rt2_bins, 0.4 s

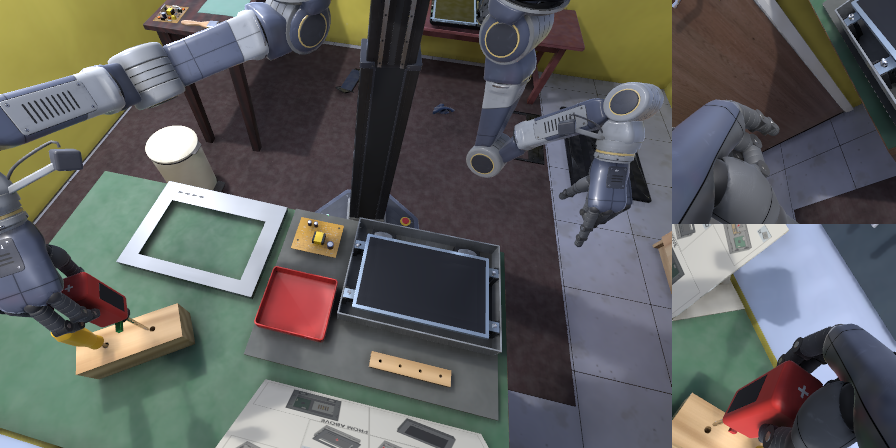R 634 -454 1109, 1 1 -100, 89 46 1, 36, tips 15 20 124, 24 70 125, 6 70 125, -10 43 56, -22 42 51. L 342 390 975, 0 0 -100, -100 0 0, 72, tips 15 12 123, 15 -106 123, 6 -44 74, -10 -40 66, -21 -39 60. Base. Camera 760 -86 1576, -52 -3 -86, -8 100 1

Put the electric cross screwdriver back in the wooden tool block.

0 125 127 107 125 129 122 200 128 128 128 128 128 128 128 128 128 128 128 128 128 128 128 128 128 128 128 128 128 64 128 128 128 128 128 128 128 128 128 128 128 128 128 128 128 128 128 128
